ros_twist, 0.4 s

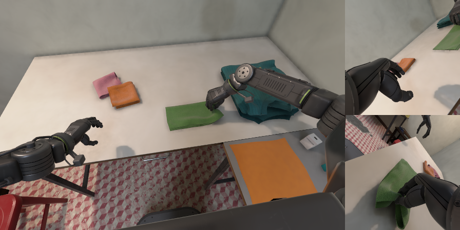R 529 -252 843, 10 -3 -99, -1 100 -4, 2, tips 14 29 106, 18 44 106, 8 44 107, -11 38 102, -23 40 92. L 429 208 912, 26 -21 -94, -92 24 -31, 44, tips 13 -11 104, 17 -68 106, 3 -68 105, -11 -68 102, -23 -70 92. Base. Head -9 54. Camera 126 -11 1398, 57 -9 -81, -15 -99 0

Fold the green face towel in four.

right_twist: {linear: {x: -0.009, y: 0.099, z: 0.066}, angular: {x: -0.20, y: -0.04, z: 0.01}}
right_gripper: {position: 0.000}
right_thumb: {thumb_x: 0.000, thumb_y: 0.000, thumb_z: 0.000}
right_index: {index_x: 0.000, index_y: 0.000, index_z: 0.000}
right_middle: {middle_x: 0.000, middle_y: 0.000, middle_z: 0.000}
right_ring: {ring_x: 0.000, ring_y: 0.000, ring_z: 0.000}
right_little: {little_x: 0.000, little_y: 0.000, little_z: 0.000}
left_twist: {linear: {x: 0.000, y: 0.000, z: 0.000}, angular: {x: 0.00, y: 0.00, z: 0.00}}
left_gripper: {position: 0.045}
left_thumb: {thumb_x: 0.000, thumb_y: 0.000, thumb_z: 0.000}
left_index: {index_x: 0.000, index_y: 0.000, index_z: 0.000}
left_middle: {middle_x: 0.000, middle_y: 0.000, middle_z: 0.000}
left_ring: {ring_x: 0.000, ring_y: 0.000, ring_z: 0.000}
left_little: {little_x: 0.000, little_y: 0.000, little_z: 0.000}
cmd_vel: {linear: {x: 0.000, y: 0.000}, angular: {z: 0.000}}
head: {pan: 0.00, tilt: 0.00}
